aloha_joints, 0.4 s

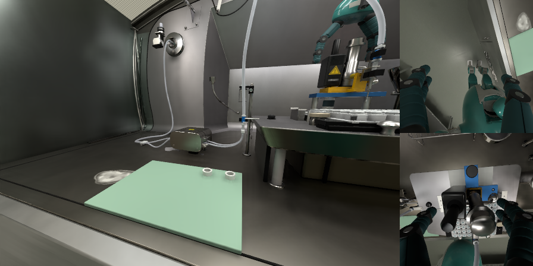R joints 49 138 -50 72 -53 101 -62, 179 -675 1234, 2 -2 -100, -90 -44 -1, 112, tips 0 -65 146, 12 64 147, -12 64 147. L joints 115 65 -60 94 -62 115 -26, 397 189 1249, 0 0 -100, 0 -100 0, 126, tips 0 75 145, 12 -74 147, -12 -74 147. Torso joints 482. Base. Head -45 12. Camera 174 -66 1091, 69 -69 -21, -71 -71 0
[2.002, 1.139, -1.045, 1.647, -1.080, 2.015, -0.454, 1.00, 0.000, 0.075, 0.145, 0.012, -0.074, 0.147, -0.012, -0.074, 0.147, 0.853, 2.408, -0.872, 1.255, -0.933, 1.763, -1.076, 0.89, 0.000, -0.065, 0.146, 0.012, 0.064, 0.147, -0.012, 0.064, 0.147, 0.482, 0.000, 0.000, 0.000, -0.785, 0.208]

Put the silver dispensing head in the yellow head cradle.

[2.002, 1.139, -1.045, 1.647, -1.080, 2.015, -0.454, 1.00, 0.000, 0.075, 0.145, 0.012, -0.074, 0.147, -0.012, -0.074, 0.147, 0.831, 2.474, -0.737, 1.197, -0.962, 1.778, -1.089, 0.89, 0.000, -0.065, 0.146, 0.012, 0.064, 0.147, -0.012, 0.064, 0.147, 0.482, 0.000, 0.000, 0.000, -0.785, 0.208]
